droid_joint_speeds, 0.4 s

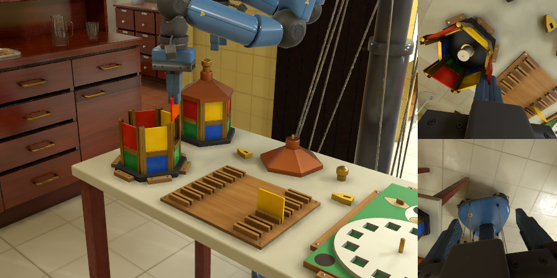R joints -17 7 107 0 -114 17, 449 -105 205, 0 0 -100, 0 -100 0, 94. L joints 43 10 100 0 -110 -126, 381 493 185, 0 0 -100, -99 -12 0, 3. Torso joints 830. Base. Camera -34 1514 526, 28 -88 -38, -95 -31 1

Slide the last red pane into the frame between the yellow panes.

[0.00, 0.00, 0.00, 0.00, 0.00, 0.00, 0.00, -0.01, -0.04, -0.24, -0.02, 0.28, 0.00, 1.00, 0.000, 0.000, 0.000, 0.000]
